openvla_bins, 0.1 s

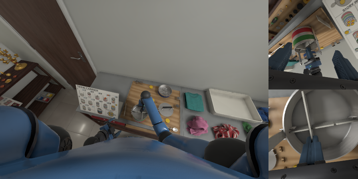R 85 186 868, -1 63 78, -99 -12 8, 2. L -134 263 662, 36 -7 93, -47 -88 12, 94. Base. Camera 940, 0 -55 -84

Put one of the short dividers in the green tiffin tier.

128 129 130 128 128 128 0 128 128 128 128 128 128 255 128 128 128
